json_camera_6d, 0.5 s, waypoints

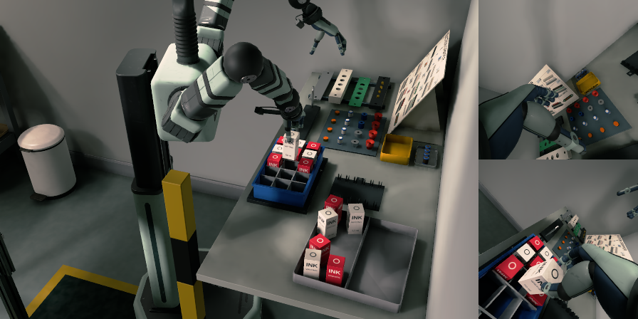R 161 -77 1629, 3 82 57, 37 -54 75, 22, tips 13 16 104, 12 63 105, 6 37 53, -8 36 47. L 289 -353 1729, 3 81 58, -99 -3 10, 81, tips 13 10 103, 18 -89 104, 3 -89 105, -11 -90 102. Base. Camera 1076, -3 -81 -58
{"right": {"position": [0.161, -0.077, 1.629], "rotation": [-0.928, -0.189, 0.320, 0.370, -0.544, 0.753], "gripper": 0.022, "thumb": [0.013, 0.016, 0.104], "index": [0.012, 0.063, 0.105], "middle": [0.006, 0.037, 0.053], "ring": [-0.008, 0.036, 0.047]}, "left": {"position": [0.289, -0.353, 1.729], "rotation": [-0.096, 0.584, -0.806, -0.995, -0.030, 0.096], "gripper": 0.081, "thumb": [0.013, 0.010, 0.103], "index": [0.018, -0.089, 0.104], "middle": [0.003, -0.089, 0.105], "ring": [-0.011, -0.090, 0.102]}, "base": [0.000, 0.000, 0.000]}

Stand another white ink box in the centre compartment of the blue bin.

{"right": {"position": [0.159, -0.057, 1.648], "rotation": [-0.936, -0.181, 0.303, 0.351, -0.552, 0.756], "gripper": 0.007, "thumb": [0.014, 0.030, 0.101], "index": [0.014, 0.048, 0.102], "middle": [0.006, 0.037, 0.052], "ring": [-0.008, 0.035, 0.048]}, "left": {"position": [0.289, -0.352, 1.729], "rotation": [-0.096, 0.583, -0.807, -0.995, -0.030, 0.096], "gripper": 0.081, "thumb": [0.013, 0.010, 0.103], "index": [0.018, -0.089, 0.104], "middle": [0.003, -0.089, 0.105], "ring": [-0.011, -0.090, 0.102]}, "base": [0.000, 0.000, 0.000]}
